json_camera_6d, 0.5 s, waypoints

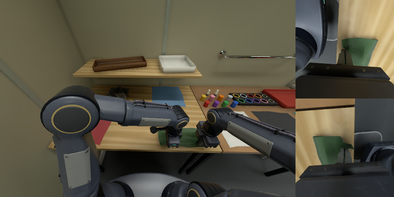R 275 235 523, 0 74 67, 1 67 -74, 2. L 109 234 522, 0 74 67, 0 -67 74, 2. Base. Head 0 42. Camera 549, 0 -74 -67
{"right": {"position": [0.275, 0.235, 0.523], "rotation": [1.000, -0.002, 0.006, 0.006, 0.672, -0.740], "gripper": 0.002}, "left": {"position": [0.109, 0.234, 0.522], "rotation": [-1.000, -0.002, -0.004, -0.002, -0.669, 0.743], "gripper": 0.002}, "base": [0.000, 0.000, 0.000], "head": [-0.001, 0.735]}

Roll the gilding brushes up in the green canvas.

{"right": {"position": [0.275, 0.207, 0.511], "rotation": [1.000, -0.003, 0.006, 0.006, 0.672, -0.740], "gripper": 0.003}, "left": {"position": [0.109, 0.207, 0.510], "rotation": [-1.000, 0.004, 0.000, -0.002, -0.668, 0.744], "gripper": 0.003}, "base": [0.000, 0.000, 0.000], "head": [-0.001, 0.736]}
